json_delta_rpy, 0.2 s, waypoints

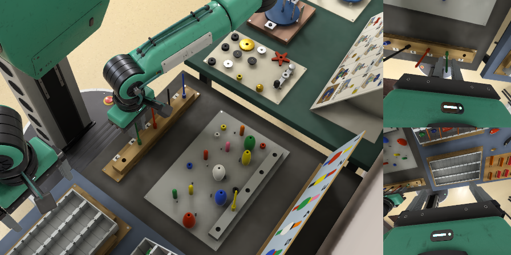R 452 -344 1063, 0 0 -100, 0 -100 0, 110. L 386 -53 853, -1 0 -100, 0 -100 0, 20. Base. Camera 858 -423 1797, -33 41 -85, 79 61 -2

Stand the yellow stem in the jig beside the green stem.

{"right": {"position": {"x": -0.4, "y": 0.0, "z": 0.1}, "rotation": {"roll": -0.1, "pitch": -0.1, "yaw": 0.0}}, "left": {"position": {"x": 0.7, "y": 0.5, "z": 38.2}, "rotation": {"roll": 0.0, "pitch": 0.1, "yaw": 0.0}}, "base": {"forward": -0.1, "left": 0.0, "turn_left": 0.0}}
